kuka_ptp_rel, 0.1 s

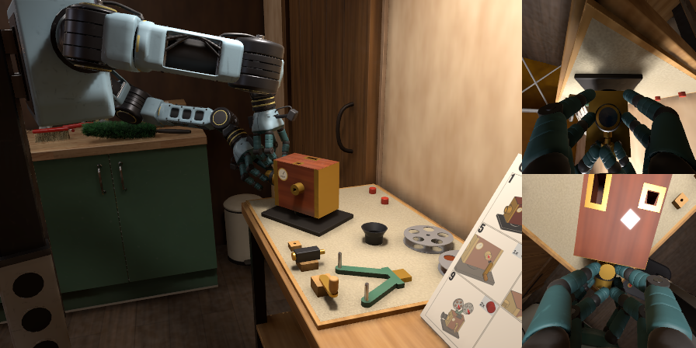R joints 76 29 -91 92 70 -89 -141, 494 -120 144, 7 -15 -99, -90 -43 0, 16, tips 20 -18 131, 19 15 131, -19 7 129, -19 -7 129. L joints 41 20 -66 81 73 -41 -128, 494 -88 85, 17 -75 -64, 97 23 0, 36, tips 19 26 131, 19 -26 131, -19 -26 131, -19 27 131. Torso joints 826. Base. Camera -80 -1028 456, 48 82 -31, 85 -52 -5

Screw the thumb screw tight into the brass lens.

R: PTP_REL {A1 -0.05, A2 0.18, A3 0.03, A4 0.17, A5 -0.06, A6 0.05, A7 -0.07}
R: GRIP(1.7)
R: SET_thumb({thumb_x 0.1, thumb_y -1.1, thumb_z 0.3})
R: SET_index({index_x 0.0, index_y 1.3, index_z 0.4})
R: SET_middle({middle_x 0.0, middle_y 1.4, middle_z 1.4})
L: PTP_REL {A1 0.03, A2 -0.08, A3 -0.03, A4 -0.07, A5 -0.06, A6 -0.01, A7 0.05}
L: GRIP(36.2)
